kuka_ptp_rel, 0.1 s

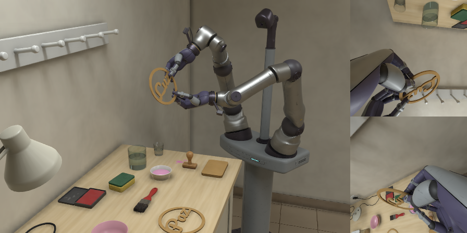R joints -45 48 31 -52 83 145, 639 3 400, 77 44 -47, 19 -85 -49, 0, tips 15 44 136, 23 58 138, 5 60 138, -13 63 133. L joints -12 23 100 132 33 63, 630 37 316, 84 -15 51, -21 79 57, 0, tips 17 -41 137, 23 -59 139, 5 -57 138, -12 -54 134. Camera 1548 1228 732, -57 -75 -32, -79 61 -1

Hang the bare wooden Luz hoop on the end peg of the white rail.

R: GRIP(0.4)
L: GRIP(4.3)
L: SET_thumb({thumb_x 0.1, thumb_y 0.9, thumb_z 0.2})
L: SET_index({index_x 0.1, index_y -1.5, index_z 0.0})
L: SET_ring({ring_x 0.0, ring_y -0.9, ring_z 0.0})
